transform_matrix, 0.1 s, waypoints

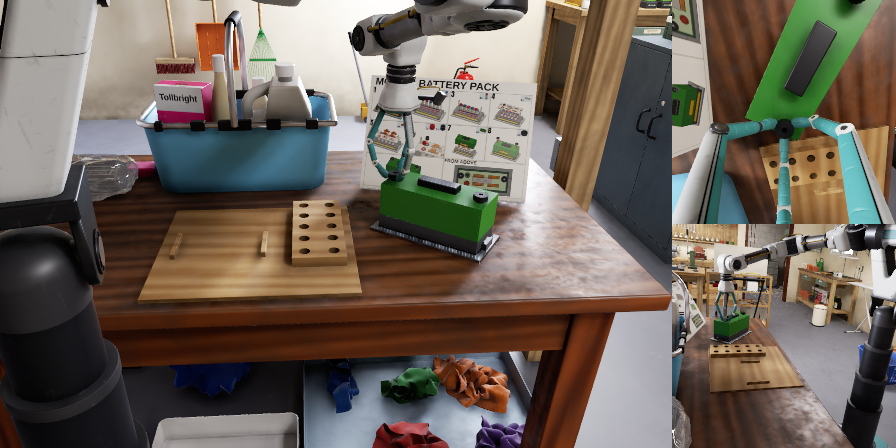R 479 -619 132, 0 1 -100, -57 82 1, 24, tips 0 -18 199, 17 10 199, -15 9 199. Base. Camera -524 -159 596, 84 -27 -47, -31 -95 0
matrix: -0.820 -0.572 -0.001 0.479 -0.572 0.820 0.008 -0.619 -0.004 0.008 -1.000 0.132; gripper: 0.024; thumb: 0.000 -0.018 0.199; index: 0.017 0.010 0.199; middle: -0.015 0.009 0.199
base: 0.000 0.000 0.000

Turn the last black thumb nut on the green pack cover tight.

matrix: -0.957 0.289 -0.004 0.478 0.289 0.957 0.008 -0.619 0.006 0.007 -1.000 0.132; gripper: 0.010; thumb: 0.000 -0.008 0.196; index: 0.003 0.002 0.194; middle: -0.004 0.002 0.195
